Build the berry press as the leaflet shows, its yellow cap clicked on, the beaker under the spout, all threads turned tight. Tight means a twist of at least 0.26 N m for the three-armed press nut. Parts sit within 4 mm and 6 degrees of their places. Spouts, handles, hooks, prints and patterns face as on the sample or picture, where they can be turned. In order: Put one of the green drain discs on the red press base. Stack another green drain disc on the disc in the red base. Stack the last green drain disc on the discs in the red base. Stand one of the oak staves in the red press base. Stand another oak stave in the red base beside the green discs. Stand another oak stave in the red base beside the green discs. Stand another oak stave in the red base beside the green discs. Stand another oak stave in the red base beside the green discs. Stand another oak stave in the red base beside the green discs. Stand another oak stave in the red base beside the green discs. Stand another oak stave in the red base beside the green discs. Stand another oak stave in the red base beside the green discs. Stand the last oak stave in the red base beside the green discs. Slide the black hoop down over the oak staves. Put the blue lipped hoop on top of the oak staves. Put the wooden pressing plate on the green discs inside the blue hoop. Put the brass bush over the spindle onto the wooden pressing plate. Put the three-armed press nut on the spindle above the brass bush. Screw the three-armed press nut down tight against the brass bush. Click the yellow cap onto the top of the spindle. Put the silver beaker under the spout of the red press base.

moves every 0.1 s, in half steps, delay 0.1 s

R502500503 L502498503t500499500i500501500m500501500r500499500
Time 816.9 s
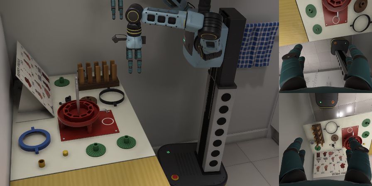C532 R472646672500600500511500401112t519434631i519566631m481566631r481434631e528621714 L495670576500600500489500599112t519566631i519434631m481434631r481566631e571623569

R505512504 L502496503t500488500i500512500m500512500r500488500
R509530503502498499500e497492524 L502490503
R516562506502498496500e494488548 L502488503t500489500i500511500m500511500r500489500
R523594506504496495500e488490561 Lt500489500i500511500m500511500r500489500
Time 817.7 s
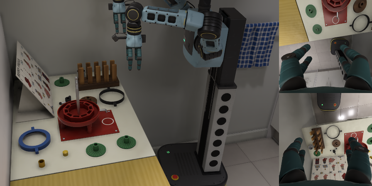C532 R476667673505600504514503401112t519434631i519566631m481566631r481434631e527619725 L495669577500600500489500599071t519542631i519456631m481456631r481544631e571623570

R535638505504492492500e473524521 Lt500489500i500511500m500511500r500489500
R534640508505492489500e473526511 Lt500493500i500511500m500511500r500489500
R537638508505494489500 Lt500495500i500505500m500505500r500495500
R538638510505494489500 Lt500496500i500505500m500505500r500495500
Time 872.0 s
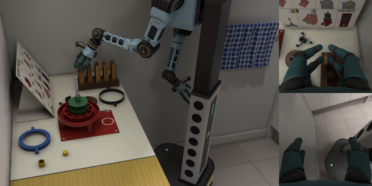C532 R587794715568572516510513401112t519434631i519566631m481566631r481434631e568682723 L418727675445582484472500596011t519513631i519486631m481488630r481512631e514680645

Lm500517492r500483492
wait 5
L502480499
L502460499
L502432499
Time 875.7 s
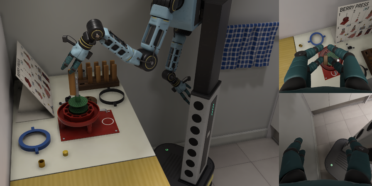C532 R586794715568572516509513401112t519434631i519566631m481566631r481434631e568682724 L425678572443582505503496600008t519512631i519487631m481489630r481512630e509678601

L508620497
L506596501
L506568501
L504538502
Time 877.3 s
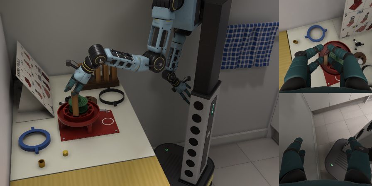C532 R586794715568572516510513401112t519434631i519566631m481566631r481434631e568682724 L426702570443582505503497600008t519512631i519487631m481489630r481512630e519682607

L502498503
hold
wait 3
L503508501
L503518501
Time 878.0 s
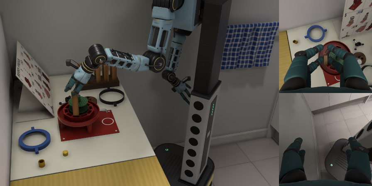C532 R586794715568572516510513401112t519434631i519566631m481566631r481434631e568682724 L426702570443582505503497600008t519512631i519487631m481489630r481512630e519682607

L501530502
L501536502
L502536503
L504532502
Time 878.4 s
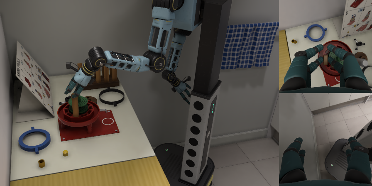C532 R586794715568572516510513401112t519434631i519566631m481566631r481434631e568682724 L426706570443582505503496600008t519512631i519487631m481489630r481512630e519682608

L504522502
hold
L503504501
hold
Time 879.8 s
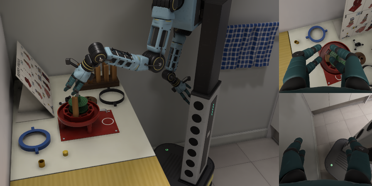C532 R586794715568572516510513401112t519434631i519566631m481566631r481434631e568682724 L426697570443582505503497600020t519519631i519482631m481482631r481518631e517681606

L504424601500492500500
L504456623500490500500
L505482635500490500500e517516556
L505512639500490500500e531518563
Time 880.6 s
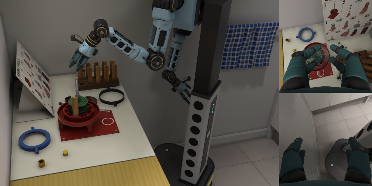C532 R586794715568572516509513401112t519434631i519566631m481566631r481434631e567683725 L427687601443582498494498600022t519519631i519481631m481481631r481519631e521685619

L506552634500490500500e541500567
L506554634500490500500e538498566
L506552634500490500500e531496559
L506552634501490502500e520496537
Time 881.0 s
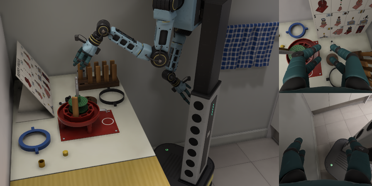C532 R586794715568572516509513401112t519434631i519566631m481566631r481434631e568682724 L427695622443582494488498599022t519519631i519481631m481481631r481519631e527685630

L505552632501490502500e514498527
L505554632500490500500e499498513
L505554632500490500500e493496522
L505554632500492500500e481496522
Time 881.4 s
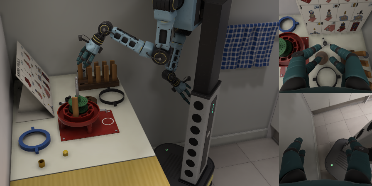C532 R586794715568572516509513401112t519434631i519566631m481566631r481434631e567683724 L428705645444582490481499598022t519519631i519481631m481481631r481519631e530685636

L506554629500492500500e475494527
L505550625500492500500e469494529
L506546615500492500500e461492524
L504536591501494502500e466492521
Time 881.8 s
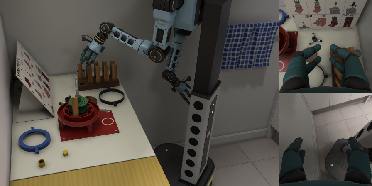C532 R586794715568572516509513401112t519434631i519566631m481566631r481434631e568683724 L429714666445582486476500597022t519519631i519481631m481481631r481519631e526684640

L502526564501496502500
L502514535
hold
hold
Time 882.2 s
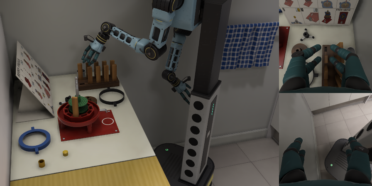C532 R586794715568572516510513401112t519434631i519566631m481566631r481434631e568682724 L429719678445582484473500596022t519519631i519481631m481481631r481519631e522682643

hold
hold
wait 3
L502500496
hold
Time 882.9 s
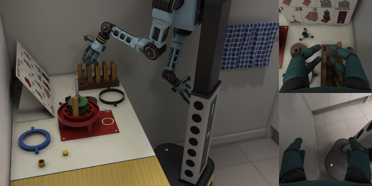C532 R587794715568572516509513401112t519434631i519566631m481566631r481434631e568682724 L429719679445582485473499596022t519519631i519481631m481481631r481519631e522682643

hold
hold
hold
L502508499500498500500
L500520500
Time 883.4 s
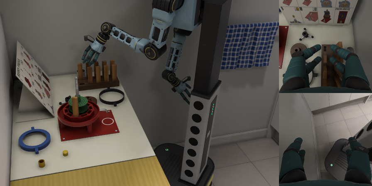C532 R587794715568572516510513401112t519434631i519566631m481566631r481434631e568682724 L429719679445582485473499596022t519519631i519481631m481481631r481519631e522682643

L501532502499498498500
L501538502
L503534501
L503528498
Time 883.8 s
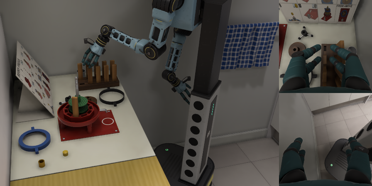C532 R587794715568572516510513401112t519434631i519566631m481566631r481434631e568682724 L429724679445582484472500596022t519519631i519481631m481481631r481519631e522682643

L503518498
hold
hold
hold
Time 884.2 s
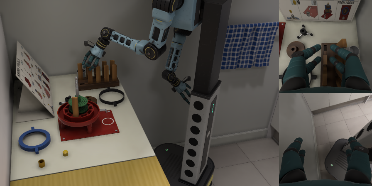C532 R587794715568572516510513401112t519434631i519566631m481566631r481434631e568682724 L429727679445582484472500596022t519519631i519481631m481481631r481519631e522682643

hold
Lt500493499i500506500m500513497r500487497
Lm500514496r500486496
Lt500494500m500514496r500486496
Lm500514495r500486495
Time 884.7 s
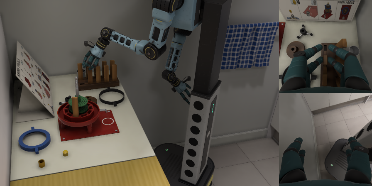C532 R587794715568572516510513401112t519434631i519566631m481566631r481434631e568682724 L429727679445582484472500596012t519513631i519486631m481488629r481512629e522682643

Lm500515494r500485494
hold
hold
Lm500514494
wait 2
L502480499
L502458499
L502428499e490500500
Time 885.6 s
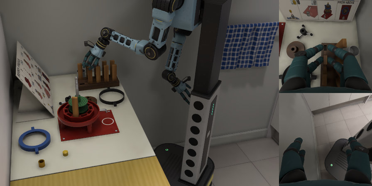C532 R587794715568572516510513401112t519434631i519566631m481566631r481434631e568682724 L429727679445582484472500596009t519512631i519487631m481488630r481511630e522682643

L501406497e477500487
L490396482500504500500e468502478
L477400460500510500500e464500472
L457426430500520500500
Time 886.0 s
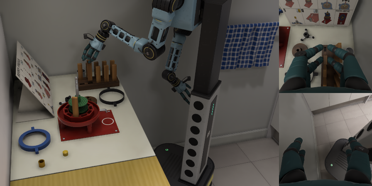C532 R587794715568572516510513401112t519434631i519566631m481566631r481434631e568682724 L429716678445582484472500596009t519512631i519487631m481488630r481511630e520682642

L441454402500526500500
L431476385500532500500
L428484377500532500500e465500417
L438474373501534502500e466496412
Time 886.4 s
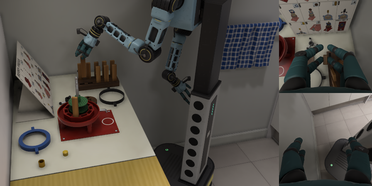C532 R587794715568572516509513401112t519434631i519566631m481566631r481434631e568682724 L421705666444582491484500599009t519512631i519487631m481488630r481511630e514683634

L447460372501534502500e468492410
L458448371501534502500e471486411
L466438373501534502500
L474436373501534502500
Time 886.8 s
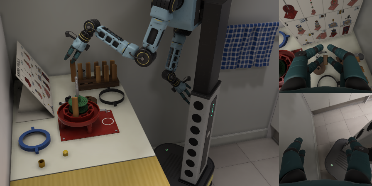C532 R586794715568572516510513401112t519434631i519566631m481566631r481434631e568683724 L411701646444583502502499600008t519512631i519487631m481488630r481511630e509682620

L483434371501534502500
L495434372500534500500
L507434372500532500500
L517434372500532500500
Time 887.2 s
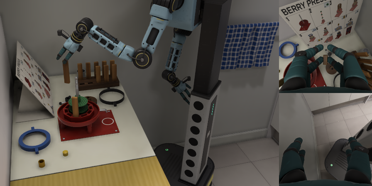C532 R586794715568572516510513401112t519434631i519566631m481566631r481434631e568682724 L407692629444582512519498598008t519512631i519487631m481488630r481511630e505679608

L521434372501532502500
L523436371501534502500
L523436371501534502500
L527442370500534500500
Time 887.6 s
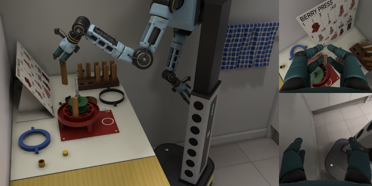C532 R586794715568572516509513401112t519434631i519566631m481566631r481434631e568682724 L409681606448582523538498592008t519512631i519487631m481488630r481511630e504674597

L536454371500532500500
L544484376500530500500
L548520390500528500500
L538568421500520500500
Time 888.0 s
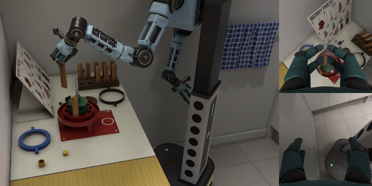C532 R586794715568572516510513401112t519434631i519566631m481566631r481434631e568682724 L413674586453582533554497584008t519512631i519487631m481488630r481511630e503667587

L526604456
L513626484
L507626495
L506604501
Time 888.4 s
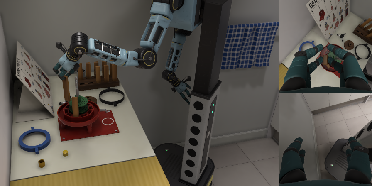C532 R587794715568572516509513401112t519434631i519566631m481566631r481434631e568682724 L417684576456581538561497579008t519512631i519487631m481488630r481511630e507668586

L506574501
L506542501
hold
L503506501
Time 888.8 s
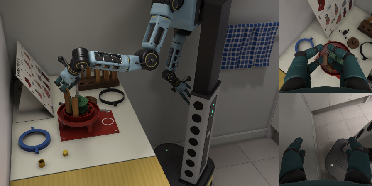C532 R586794715568572516510513401112t519434631i519566631m481566631r481434631e568682724 L418701575456582538561497579008t519512631i519487631m481488630r481511630e509671589

hold
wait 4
L504496502
hold
L505496504
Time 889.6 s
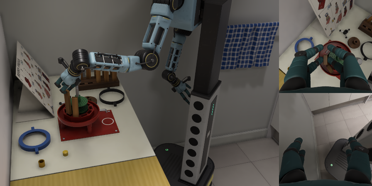C532 R586794715568572516510513401112t519434631i519566631m481566631r481434631e568682724 L418702575456582537561497579008t519512631i519487631m481488630r481511630e509671589

hold
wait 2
L501508502
L499520503499498498500
L499532503
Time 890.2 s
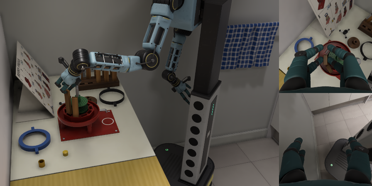C532 R586794715568572516510513401112t519434631i519566631m481566631r481434631e568682724 L418702576456582537561497579008t519512631i519487631m481488630r481511630e510672589

L501536502
L501536502
L504534502
L504522502
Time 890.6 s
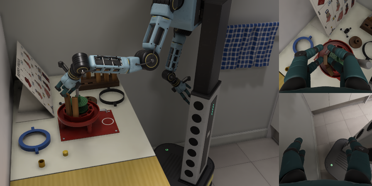C532 R586794715568572516510513401112t519434631i519566631m481566631r481434631e568682724 L418708576456582536561497580008t519512631i519487631m481488630r481511630e510672590

hold
hold
hold
hold
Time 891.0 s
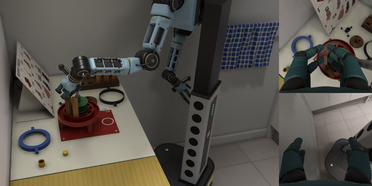C532 R587794715568572516509513401112t519434631i519566631m481566631r481434631e568682724 L418710576456582536561497580008t519512631i519487631m481488630r481511630e510673590

Lm500511496r500489496
L502498499m500504499r500496499
L501484497t500501500i500499500m500499500r500501500
L498462497t500504500i500496500m500497500r500503500
L493430493t500506500i500494500m500495500r500505500
L491404497500498500500
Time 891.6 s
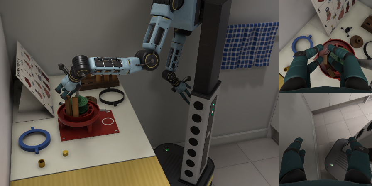C532 R586794715568572516510513401112t519434631i519566631m481566631r481434631e568682724 L418709576456582536560497580011t519513631i519486631m481486630r481513630e510672590

L497390517500492500500t500504500m500498500r500502500
L505390547500486500500t500502500m500499500r500502500
L516420581500480500500m500499501r500502501
L524456607500474500500
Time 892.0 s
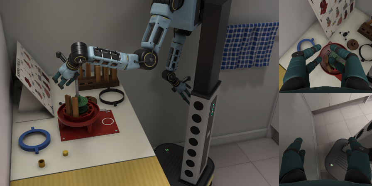C532 R586794715568572516510513401112t519434631i519566631m481566631r481434631e568682724 L416696576456582535559497581021t519518631i519482631m481483630r481517630e508671588

L530494625500472500500m500498501
L531516631501470502500m500499500
L532530633501468502500e560544570
L531536631501468502500
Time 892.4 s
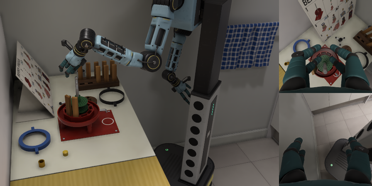C532 R586794715568572516510513401112t519434631i519566631m481566631r481434631e568682724 L420690594451583527545498589022t519519631i519481631m481482631r481519631e514677597

L531540631501468502500
L531540631501470502500
L531540631500470500500
L531540631500470500500
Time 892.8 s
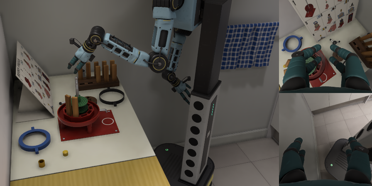C532 R586794715568572516510513401112t519434631i519566631m481566631r481434631e568682724 L425696614446583517529498596022t519519631i519481631m481481631r481519631e524683608

L531542631500470500500
L531542631499470503500
L531540631499470503500e539502585
L531540631499468503500e532496580
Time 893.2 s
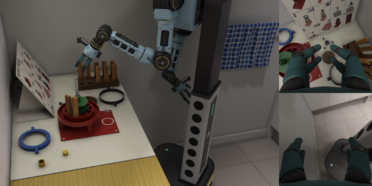C532 R586794715568572516510513401112t519434631i519566631m481566631r481434631e568682724 L429703634444583508512499599022t519519631i519481631m481481631r481519631e531685622

L531540631500468500500e519496560
L531542631500468500500e505496543
L531542631498470501500e491496533
L531542627498470501500e479498529
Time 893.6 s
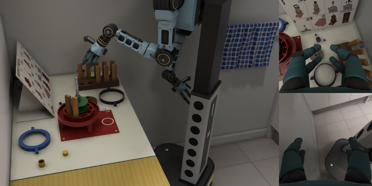C532 R587794715568572516509513401112t519434631i519566631m481566631r481434631e568683724 L434710655443582498495499600022t519519631i519481631m481481631r481519631e535685632

L530540622499472503500e470496535
L528536612501474502500e464496532
L522528589501478502500e465496526
L517520561500484500500e469496519
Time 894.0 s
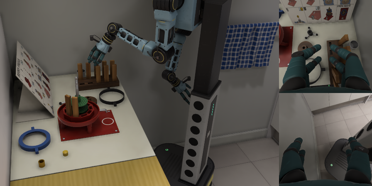C532 R586794715568572516509513401112t519434631i519566631m481566631r481434631e568683724 L439717674444582488479500598022t519519631i519481631m481481631r481519631e531684638

L511510534
hold
hold
hold
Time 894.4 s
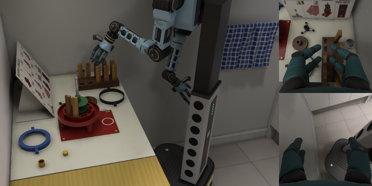C532 R587794715568572516510513401112t519434631i519566631m481566631r481434631e568683724 L441719682445582483472501596022t519519631i519481631m481481631r481519631e528684640

hold
hold
L502500499
L501502497
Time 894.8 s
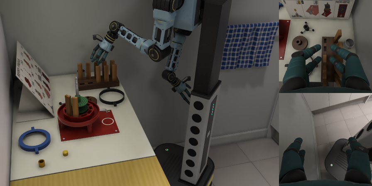C532 R587794715568572516510513401112t519434631i519566631m481566631r481434631e568683724 L441719682445582484472500596022t519519631i519481631m481481631r481519631e527684640

hold
hold
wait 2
L502508499
L502518499
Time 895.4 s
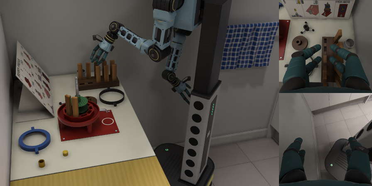C532 R587794715568572516509513401112t519434631i519566631m481566631r481434631e568683724 L441720682445582484472500596022t519519631i519481631m481481631r481519631e527684640

L502530499
L503536501
L503532501503500501500
L503526501
